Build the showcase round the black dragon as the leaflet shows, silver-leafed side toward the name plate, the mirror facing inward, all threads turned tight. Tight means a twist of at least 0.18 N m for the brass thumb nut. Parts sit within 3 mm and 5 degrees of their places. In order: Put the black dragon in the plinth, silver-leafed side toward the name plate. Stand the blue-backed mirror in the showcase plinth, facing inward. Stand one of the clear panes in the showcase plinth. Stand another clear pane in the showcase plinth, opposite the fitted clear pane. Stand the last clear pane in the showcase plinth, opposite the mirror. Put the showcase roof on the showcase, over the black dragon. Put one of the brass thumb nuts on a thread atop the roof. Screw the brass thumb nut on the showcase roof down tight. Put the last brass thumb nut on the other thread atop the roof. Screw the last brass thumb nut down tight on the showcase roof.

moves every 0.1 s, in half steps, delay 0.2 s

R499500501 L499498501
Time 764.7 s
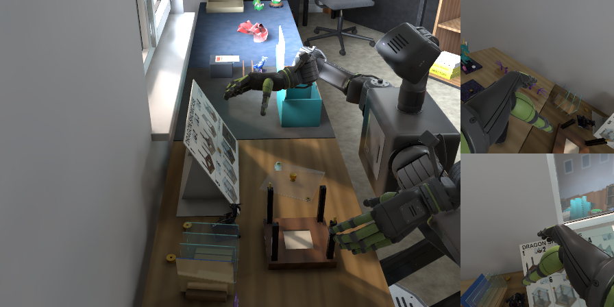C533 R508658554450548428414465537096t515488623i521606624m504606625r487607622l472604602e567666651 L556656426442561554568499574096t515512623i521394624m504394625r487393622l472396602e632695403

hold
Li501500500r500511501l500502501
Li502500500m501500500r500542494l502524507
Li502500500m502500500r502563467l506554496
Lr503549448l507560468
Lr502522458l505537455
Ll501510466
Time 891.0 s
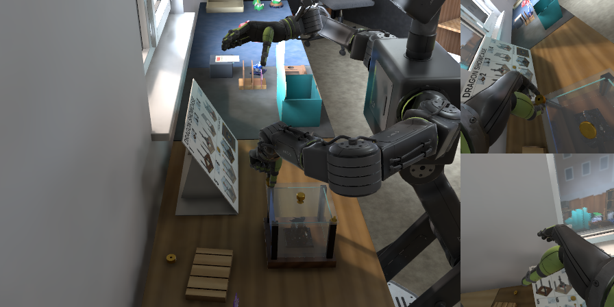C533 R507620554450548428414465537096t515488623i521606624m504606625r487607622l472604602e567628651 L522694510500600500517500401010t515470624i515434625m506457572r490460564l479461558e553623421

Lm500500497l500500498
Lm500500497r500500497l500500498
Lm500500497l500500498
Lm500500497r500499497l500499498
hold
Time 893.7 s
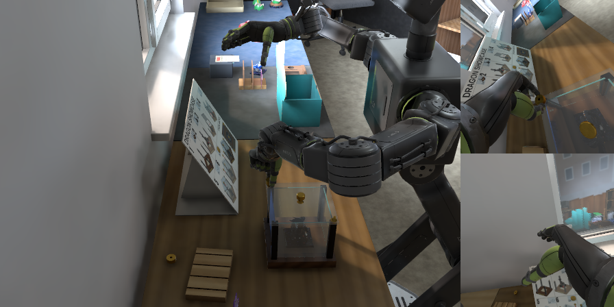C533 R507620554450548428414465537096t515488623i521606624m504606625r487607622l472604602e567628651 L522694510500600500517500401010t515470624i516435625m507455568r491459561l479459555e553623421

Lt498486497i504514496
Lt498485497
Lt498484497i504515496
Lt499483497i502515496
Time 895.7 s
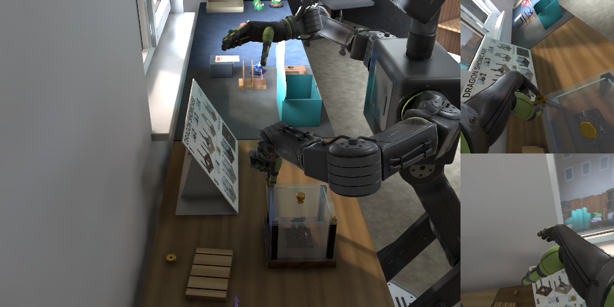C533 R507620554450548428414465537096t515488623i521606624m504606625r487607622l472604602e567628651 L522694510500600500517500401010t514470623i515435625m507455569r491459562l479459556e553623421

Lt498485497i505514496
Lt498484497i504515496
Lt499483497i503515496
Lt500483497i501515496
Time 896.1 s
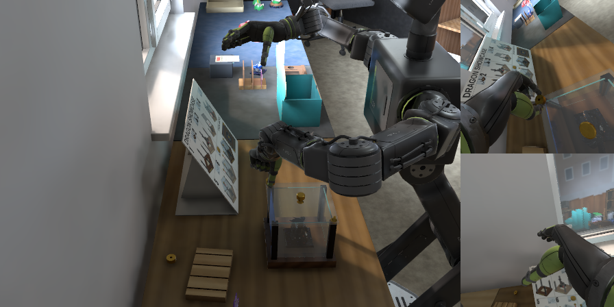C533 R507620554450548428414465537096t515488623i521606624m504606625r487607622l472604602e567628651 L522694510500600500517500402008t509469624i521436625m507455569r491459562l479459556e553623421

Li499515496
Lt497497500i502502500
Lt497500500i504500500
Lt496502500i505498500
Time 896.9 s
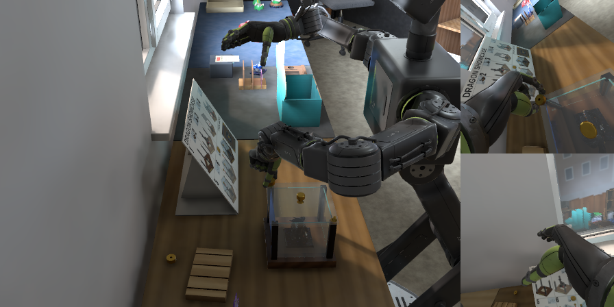C533 R507620554450548428414465537096t515488623i521606624m504606625r487607622l472604602e567628651 L522695510500600500517500402007t500468624i529436625m507455569r491459562l479459556e553623421

Lt511502499i490499499
Lt506494499i496506499
Lt503487498i500513498
Lt501485497i501515497
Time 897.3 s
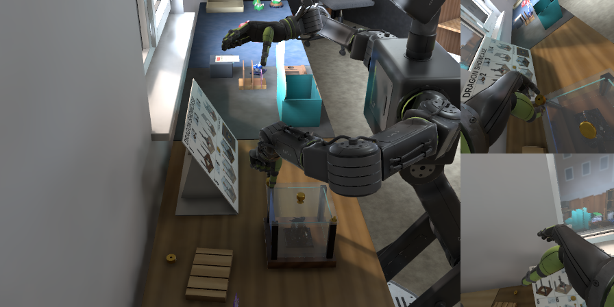C533 R507620554450548428414465537096t515488623i521606624m504606625r487607622l472604602e567628651 L522694510500600500517500401015t514473623i516431625m507455569r491459562l479459556e553623421

Lt498486497i502514497
Li503514496
Lt497486496i504514496
Lt497485496i504515495
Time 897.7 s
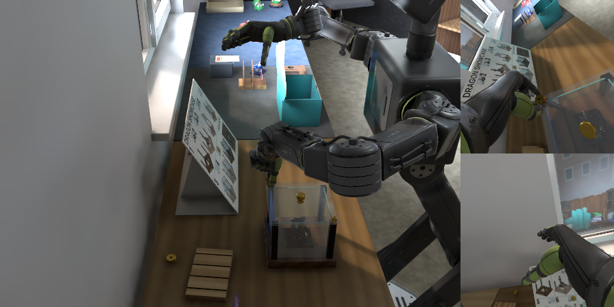C533 R507620554450548428414465537096t515488623i521606624m504606625r487607622l472604602e567628651 L522694510500600500517500402010t514470624i516434625m507455569r491459562l479459556e553623421

Lt498484496i504515495
Lt499484497i503515496
Lt500483497i501515496
Li500515496
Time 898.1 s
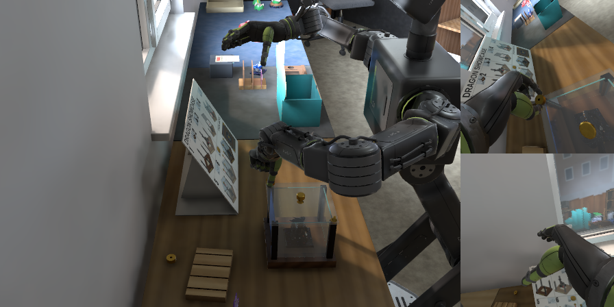C533 R507620554450548428414465537096t515488623i521606624m504606625r487607622l472604602e567628651 L522694510500600500517500402007t507468624i523437625m507455569r491459562l479459556e553623421

Lt503484497
Lt497499500i503501500
Lt496502500i504498500
Lt497503500i503496500
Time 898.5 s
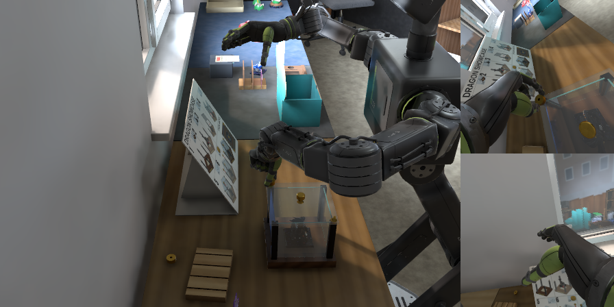C533 R507620554450548428414465537096t515488623i521606624m504606625r487607622l472604602e567628651 L522694510500600500517500402001t502464623i528441625m507455569r491459562l479459556e553623421

Lt502506500i498494500
Lt509508500i491493500
Lt514508500i486493500
Lt513504500i488497500
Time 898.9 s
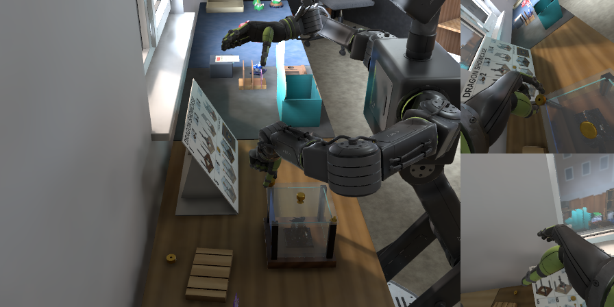C533 R507620554450548428414465537096t515488623i521606624m504606625r487607622l472604602e567628651 L522694510500600500517500402008t501468624i529435625m507455569r491459562l479459556e553623421

Lt507498499i493503499
Lt503490498i498511498
Lt502485497i501515497
Lt498486497i502514497
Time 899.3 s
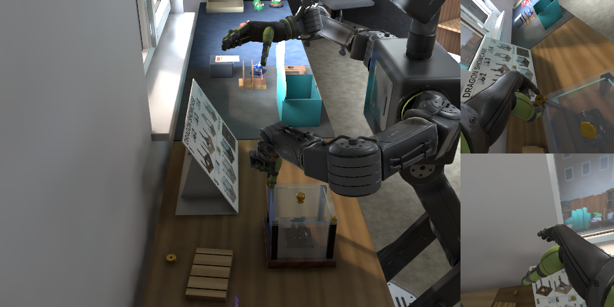C533 R507620554450548428414465537096t515488623i521606624m504606625r487607622l472604602e567628651 L522694510500600500517500401013t515472623i515433625m507455569r491459562l479459556e553623421

Li503514496
Lt498486497i504514496
Lt498485497i504514496
Lt498485497i504515496
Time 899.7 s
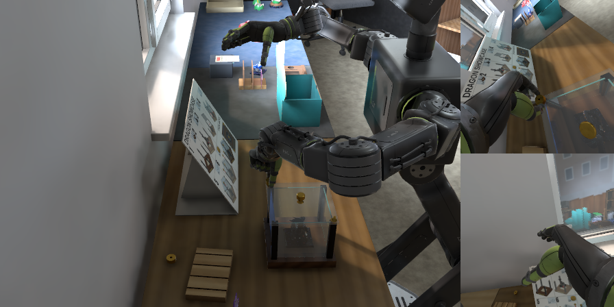C533 R507620554450548428414465537096t515488623i521606624m504606625r487607622l472604602e567628651 L522694510500600500517500402010t513470624i516435625m507455569r491459562l479459556e553623421

Lt499484497i504515496
Lt500483497i503515496
Li501515496
Lt503484497i498515496
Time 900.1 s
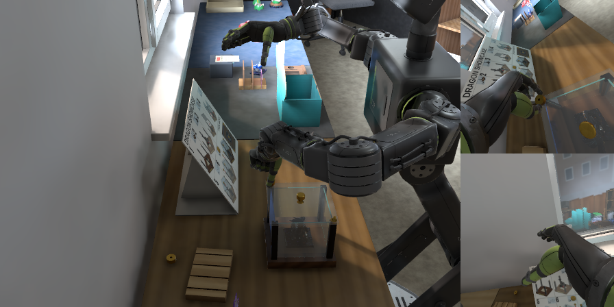C533 R507620554450548428414465537096t515488623i521606624m504606625r487607622l472604602e567628651 L522694510500600500517500402006t506467624i524437625m507455569r491459562l479459556e553623421

Lt497498500i502502500
Lt496501500i503499500
Lt496502500i504498500
Lt500504500i501496500
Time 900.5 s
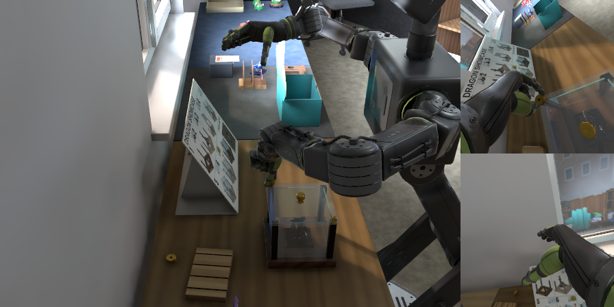C533 R507620554450548428414465537096t515488623i521606624m504606625r487607622l472604602e567628651 L522694510500600500517500402002t501465624i528440626m507455569r491459562l479459556e553623421

Lt506507500i494493500
Lt513508500i488492500
L503498500t514506500i486495500
Lt510501499i491500499
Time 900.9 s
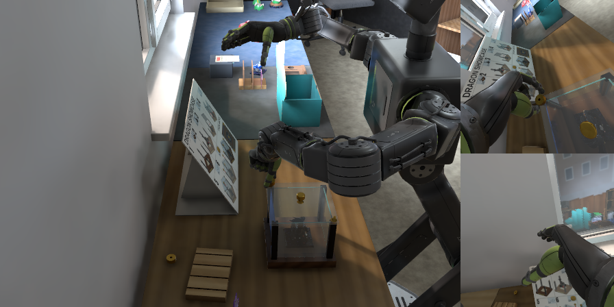C533 R507620554450548428414465537096t515488623i521606624m504606625r487607622l472604602e567628651 L522694510500600500517500401010t503470624i527434626m507455569r491459562l479459556e553623421

Lt505493498i497508498
Lt502486497i500514497
Lt501485497i501515497
Lt498486497i502514497
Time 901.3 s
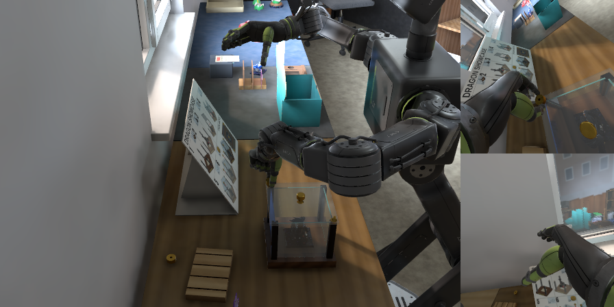C533 R507620554450548428414465537096t515488623i521606624m504606625r487607622l472604602e567628651 L522694510500600500517500401012t515471623i516434625m507455569r491459562l479459556e553623421

Li503514496
Lt498486497i504514496
Lt498485496i505515495
Lt498484496
Lt498483497i503515496
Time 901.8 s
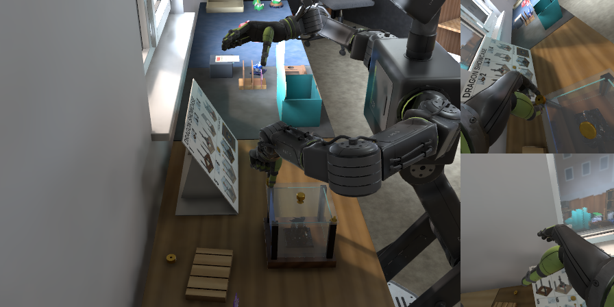C533 R507620554450548428414465537096t515488623i521606624m504606625r487607622l472604602e567628651 L522694510500600500517500401010t512470624i517435625m507455569r491459562l479459556e553623421

Lt499483497i502516496
Lt501483497
Li499515496
Lt497500500i503500500
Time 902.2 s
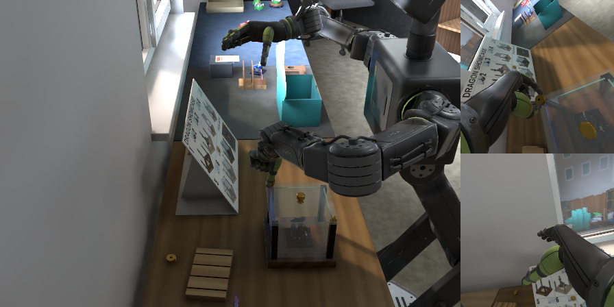C533 R507620554450548428414465537096t515488623i521606624m504606625r487607622l472604602e567628651 L522694510500600500517500402005t504467624i525438625m507455569r491459562l479459556e553623421

Lt496502500i504497500
Lt498504500i502496500
Lt503506500i497494500
Lt510508500i490493500
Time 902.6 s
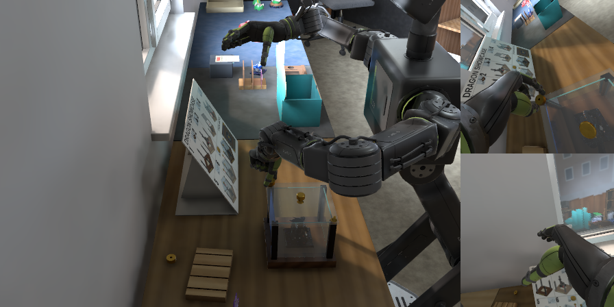C533 R507620554450548428414465537096t515488623i521606624m504606625r487607622l472604602e567628651 L522694510500600500517500402003t500465624i530439625m507455569r491459562l479459556e553623421

Lt514507500i486494500
Lt512503500i489498500
Lt507496499i495504499
Lt503488498i499512498
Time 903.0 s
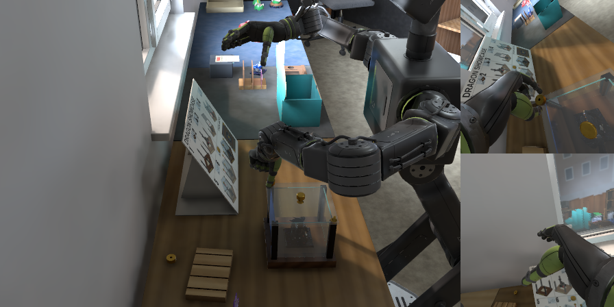C533 R507620554450548428414465537096t515488623i521606624m504606625r487607622l472604602e567628651 L522695510500600500517500401014t509473624i521431625m507455569r491459562l479459556e553623421

Lt502485497i501515497
Lt498486497i502514497
Li503514496
Lt498486496
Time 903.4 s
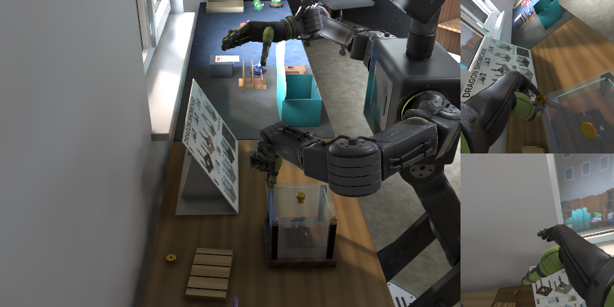C533 R507620554450548428414465537096t515488623i521606624m504606625r487607622l472604602e567628651 L522694510500600500517500401011t515470624i515435625m507455569r491459562l479459556e553623421

Lt498485496i504514495
Lt497484496i504515495
Lt497483497i504515496
Lt499483497i503516496
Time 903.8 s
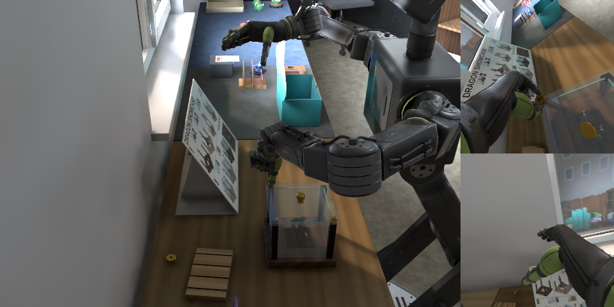C533 R507620554450548428414465537096t515488623i521606624m504606625r487607622l472604602e567628651 L522694510500600500517500402009t510470624i520436625m507455569r491459562l479459556e553623421

Lt501483497
Lt503484497i499515495
Lt497498500i502501500
Lt496502500i504498500
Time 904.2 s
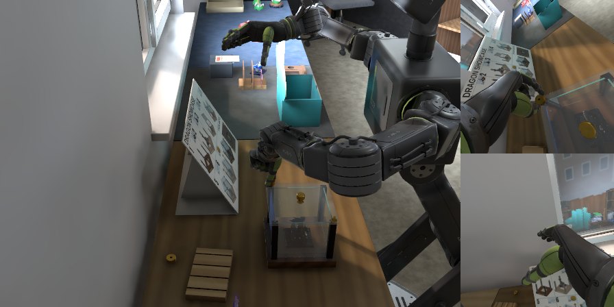C533 R507620554450548428414465537096t515488623i521606624m504606625r487607622l472604602e567628651 L522694510500600500517500402003t503465624i527440625m507455569r491459562l479459556e553623421

hold
Lt501505500i500495500
L503500500t508507500i493493500
Lt513508500i487493500
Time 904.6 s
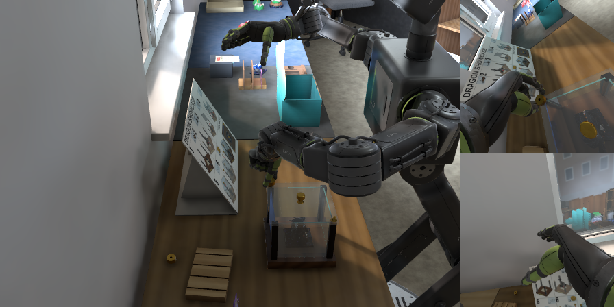C533 R507620554450548428414465537096t515488623i521606624m504606625r487607622l472604602e567628651 L522694510500600500517500402006t499467624i531437625m507455569r491459562l479459556e553623421

Lt513506500i487495500
Lt509499499i492502499
Lt504491498i497509498
Lt502485497i501515497
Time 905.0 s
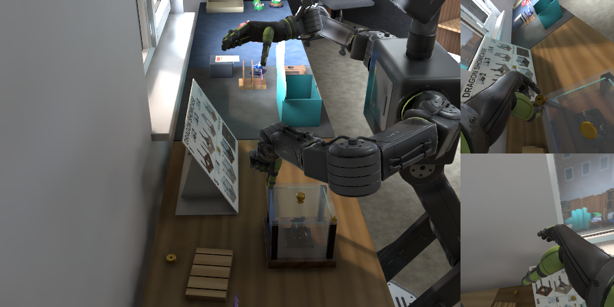C533 R507620554450548428414465537096t515488623i521606624m504606625r487607622l472604602e567628651 L522695510500600500517500401016t513474624i517430625m507455569r491459562l479459556e553624421

Lt498486497i502515497
hold
Lt498486496i503514496
Lt498485497i504514496
Lt497484497i504514496
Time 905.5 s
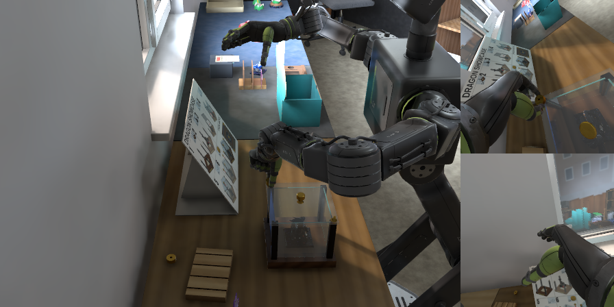C533 R507620554450548428414465537096t515488623i521606624m504606625r487607622l472604602e567628651 L522695510500600500517500401010t513470624i516435625m507455569r491459562l479459556e553624421

Li504515496
Lt499483496
Lt500483496i502516495
Lt502483497
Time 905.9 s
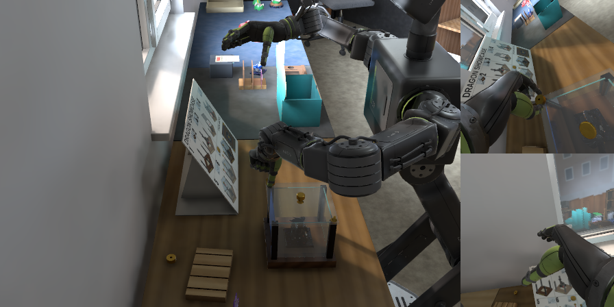C533 R507620554450548428414465537096t515488623i521606624m504606625r487607622l472604602e567628651 L522695510500600500517500402008t508469624i521436625m507455569r491459562l479459556e553624421

Lt497497500i503503500
Lt496500500i503500500
Lt496502500i504498500
Lt498503500i501497500
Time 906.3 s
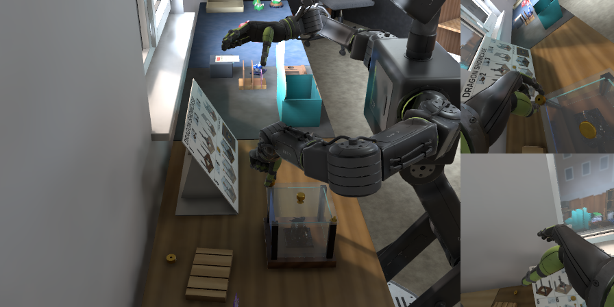C533 R507620554450548428414465537096t515488623i521606624m504606625r487607622l472604602e567628651 L522695510500600500517500402002t502465624i528440625m507455569r491459562l479459556e553624421

Lt505506500i496494500
Lt512508500i489492500
Lt515507500i486494500
Lt511502500i490499500
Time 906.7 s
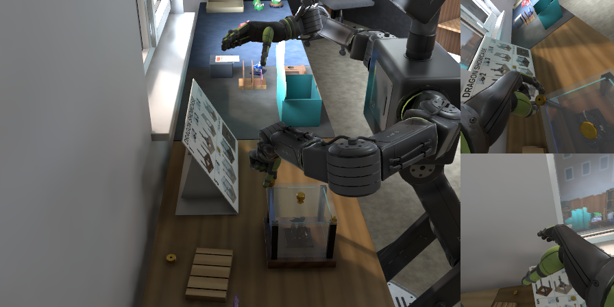C533 R507620554450548428414465537096t515488623i521606624m504606625r487607622l472604602e567628651 L522695510500600500517500401009t502469624i528435625m507455569r491459562l479459556e553624421

Lt505494499i495506499
Lt503487497i500513497
Lt501485497i501515497
Lt498486497i502514497
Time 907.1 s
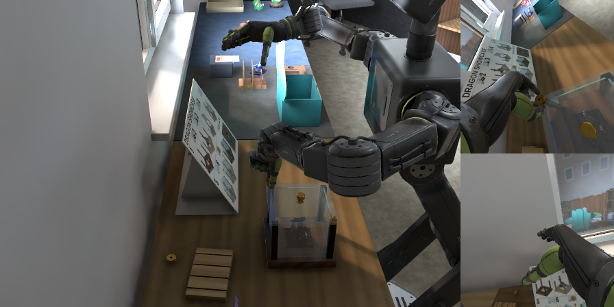C533 R507620554450548428414465537096t515488623i521606624m504606625r487607622l472604602e567628651 L522695510500600500517500401013t515472624i516433625m507455569r491459562l479459556e553624421

Li503514496
Lt498486496i504514496
Lt497485496i504514496
Lt498484496i504515495
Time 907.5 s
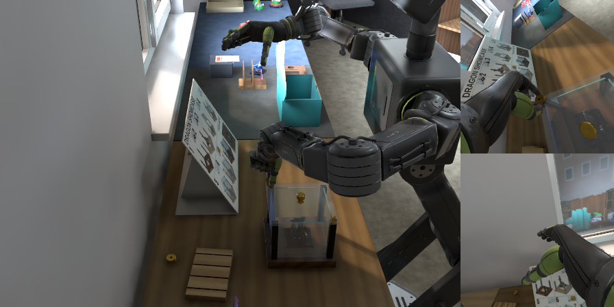C533 R507620554450548428414465537096t515488623i521606624m504606625r487607622l472604602e567628651 L522695510500600500517500401010t513470624i517435625m507455569r491459562l479459556e553624421

Lt498483496i503515495
Lt499483497i502516496
Lt501483497
Li499515495
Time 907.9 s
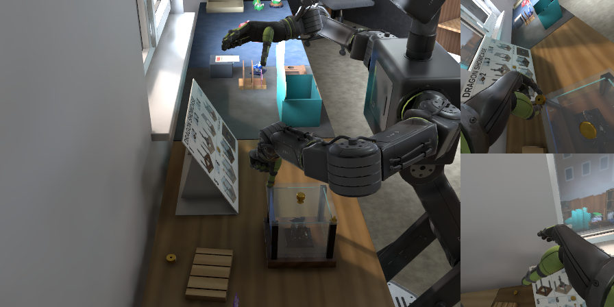C533 R507620554450548428414465537096t515488623i521606624m504606625r487607622l472604602e567628651 L522695510500600500517500402007t507468624i523437625m507455569r491459562l479459556e553624421

Lt497499500i503501500
Lt496502500i504498500
Lt497503500i503496500
Lt502505500i498494500
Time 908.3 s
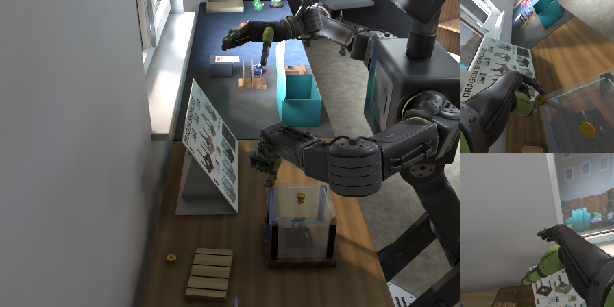C533 R507620554450548428414465537096t515488623i521606624m504606625r487607622l472604602e567628651 L522695510500600500517500402002t501465624i529440625m507455569r491459562l479459556e553624421

Lt509508500i491493500
Lt514507500i487494500
Lt513504500i488497500
Lt507497499i493503499
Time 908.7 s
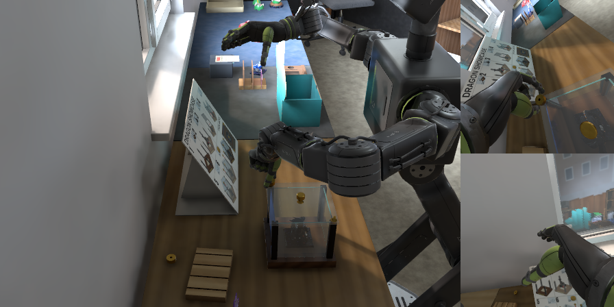C533 R507620554450548428414465537096t515488623i521606624m504606625r487607622l472604602e567628651 L522695510500600500517500401012t505471624i525433625m507455569r491459562l479459556e553624421

Lt503490498i498510498
Lt502485497i501515497
Lt499486497i502514497
Lt498487497
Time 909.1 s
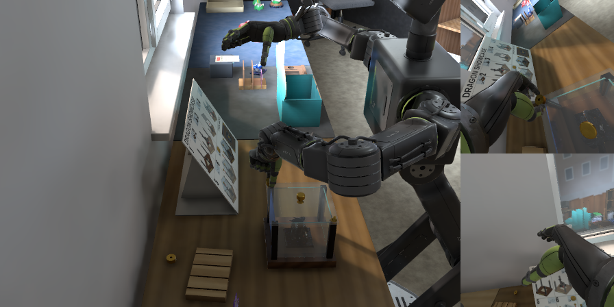C533 R507620554450548428414465537096t515488623i521606624m504606625r487607622l472604602e567628651 L522695510500600500517500401011t515471623i515434625m507455569r491459562l479459556e553624421

Lt498486496i503514496
Lt498486496i504514496
Lt497485496i504515495
Lt498484497i504515496
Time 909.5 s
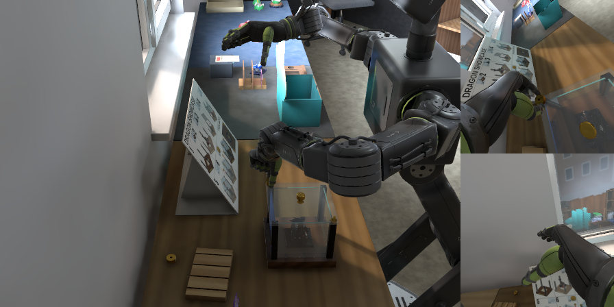C533 R507620554450548428414465537096t515488623i521606624m504606625r487607622l472604602e567628651 L522695510500600500517500401010t513470624i516435625m507455569r491459562l479459556e553624421

Lt499483497i503515496
Lt500483497i501516496
Lt502483497i500515495
Lt497497500i503502500
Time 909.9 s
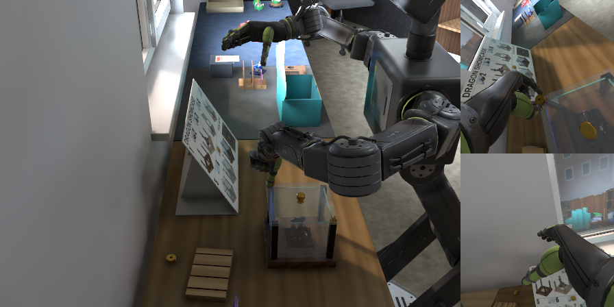C533 R507620554450548428414465537096t515488623i521606624m504606625r487607622l472604602e567628651 L522695510500600500517500402007t506468624i524437625m507455569r491459562l479459556e553624421

Lt496501500i504499500
Lt496502500i503498500
Lt499504500i500496500
Lt506507500i494493500
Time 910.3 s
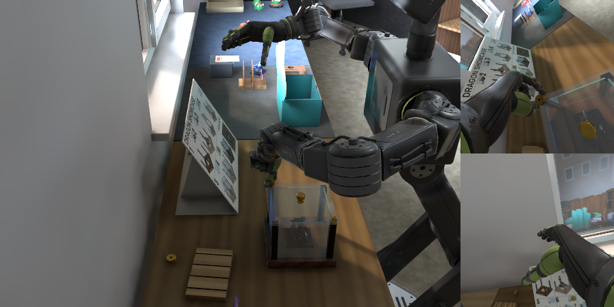C533 R507620554450548428414465537096t515488623i521606624m504606625r487607622l472604602e567628651 L522695510500600500517500402003t501465624i529439625m507455569r491459562l479459556e553624421

Lt513508500i488493500
Lt515506500i487495500
Lt510500499i491500499
Lt505492498i497508498
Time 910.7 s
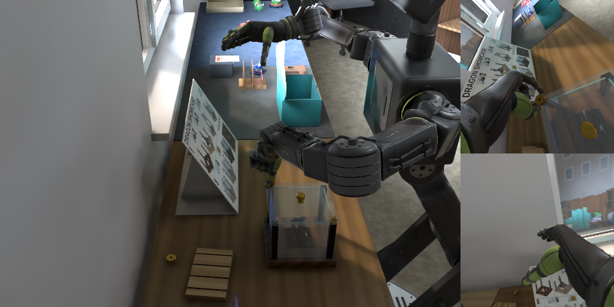C533 R507620554450548428414465537096t515488623i521606624m504606625r487607622l472604602e567628651 L522695510500600500517500401013t505472624i524432625m507455569r491459562l479459556e553624421

Lt502486497i500514497
Lt501485497i501514497
Lt498487497i502514497
Lt497487497
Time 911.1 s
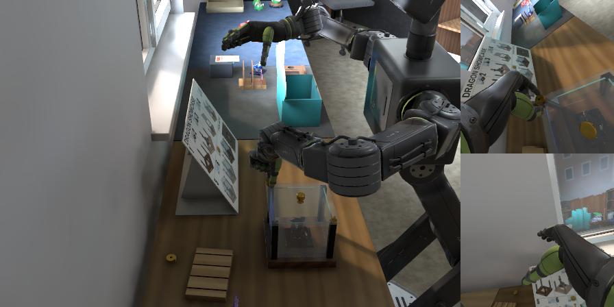C533 R507620554450548428414465537096t515488623i521606624m504606625r487607622l472604602e567628651 L522695510500600500517500401011t515471623i516434624m507455569r491459562l479459556e553624421

Lt497486496i504514496
Lt497485497i504514496
Lt498484497i505515496
Lt498483497
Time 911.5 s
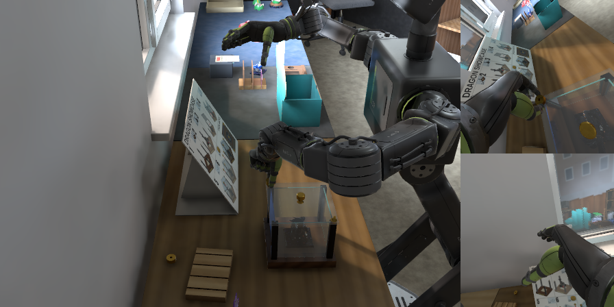C533 R507620554450548428414465537096t515488623i521606624m504606625r487607622l472604602e567628651 L522695510500600500517500401010t512470624i517435625m507455569r491459562l479459556e553624421

Lt500483497i502515496
Lt501483497i500515496
Li499515496
Lt496499499i503501499
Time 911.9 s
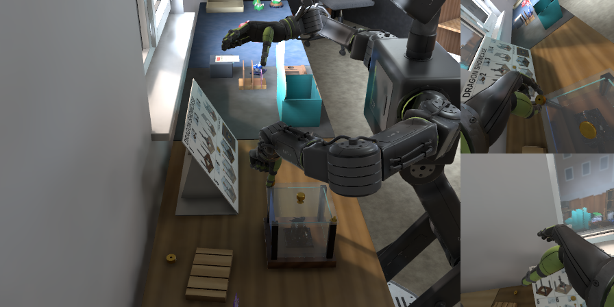C533 R507620554450548428414465537096t515488623i521606624m504606625r487607622l472604602e567628651 L522694510500600500517500402006t505467624i525438625m507455569r491459562l479459556e553623421

Lt495502500i504498500
Lt497503500i502496500
Lt503506500i497494500
Lt510507500i490492500
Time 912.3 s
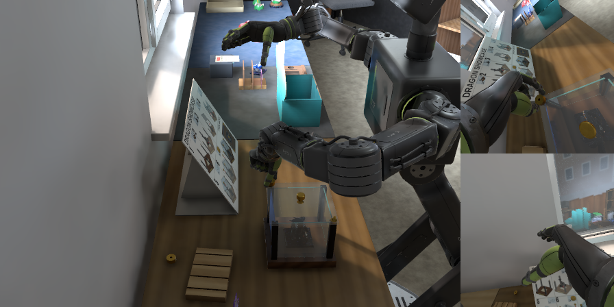C533 R507620554450548428414465537096t515488623i521606624m504606625r487607622l472604602e567628651 L522695510500600500517500402004t499466624i531439625m507455569r491459562l479459556e553624421

Lt515507500i487494500
Lt512503500i489498500
Lt507496499i494505499
Lt503488498i499512498
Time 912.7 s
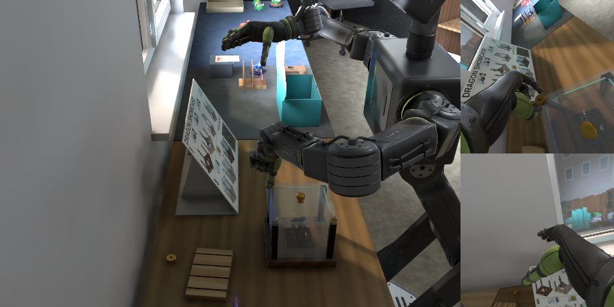C533 R507620554450548428414465537096t515488623i521606624m504606625r487607622l472604602e567628651 L522695510500600500517500401014t508473624i521431625m507455569r491459562l479459556e553624421

Lt502485497i501515497
Lt498486497i502514497
Li503514496
Lt498486496
